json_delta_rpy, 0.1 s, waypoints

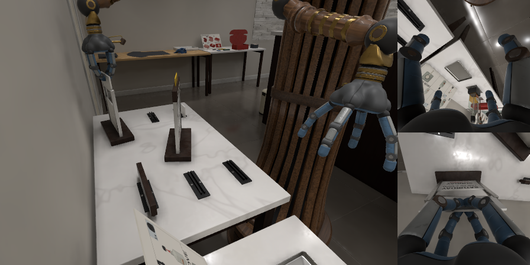R 563 -723 289, 2 11 -99, 88 46 7, 5, tips 0 -12 176, 11 -1 177, -2 12 177, -12 1 177. L 389 207 209, 25 -3 -97, -94 22 -25, 195, tips 0 110 179, 110 0 179, 0 -110 179, -110 0 179. Base. Camera 1022 234 519, -67 -58 -47, -65 76 0

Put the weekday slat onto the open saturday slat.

{"right": {"position": {"x": -0.1, "y": 1.9, "z": -21.6}, "rotation": {"roll": -0.3, "pitch": 0.1, "yaw": -0.1}, "grip": 0.00, "thumb": {"thumb_x": -2.0, "thumb_y": 22.7, "thumb_z": -16.8}, "index": {"index_x": -33.0, "index_y": 18.9, "index_z": -27.0}, "middle": {"middle_x": 14.0, "middle_y": -34.0, "middle_z": -27.0}, "ring": {"ring_x": 33.0, "ring_y": -19.0, "ring_z": -27.0}}, "left": {"position": {"x": -0.4, "y": -0.6, "z": 0.1}, "rotation": {"roll": -0.4, "pitch": -0.1, "yaw": 0.4}, "index": {"index_x": 0.1, "index_y": 0.0, "index_z": 0.0}}, "base": {"forward": 0.0, "left": -0.1, "turn_left": 0.0}}
